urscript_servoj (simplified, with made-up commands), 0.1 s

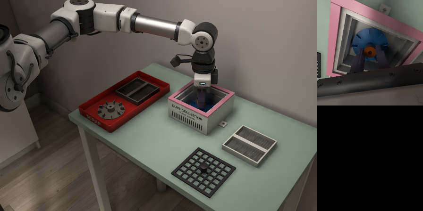R joints -38 91 97 95 89 83 169, 767 -89 51, -1 1 -100, 72 69 0, 26. Torso joints 615. Base. Camera 169 -662 674, 48 63 -61, 78 -63 -5
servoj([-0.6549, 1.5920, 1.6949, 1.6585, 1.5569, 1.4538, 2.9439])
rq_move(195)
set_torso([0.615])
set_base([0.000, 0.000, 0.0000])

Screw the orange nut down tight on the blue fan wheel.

servoj([-0.6533, 1.5922, 1.6945, 1.6559, 1.5569, 1.4538, 2.9398])
rq_move(160)
